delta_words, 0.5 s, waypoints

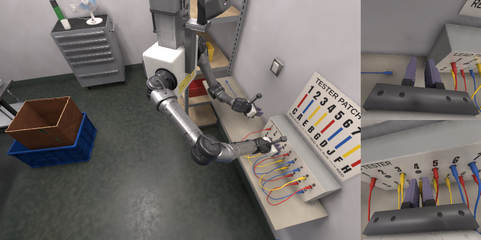R 515 843 483, 86 47 20, 23 0 -97, 11. L 487 830 738, 88 47 8, 10 0 -100, 21. Base. Camera 1004, -2 77 64, 100 3 0

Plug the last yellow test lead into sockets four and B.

R right 14 down 20 away 12 cw 1 close 11 L left 2 away 52 cw 2
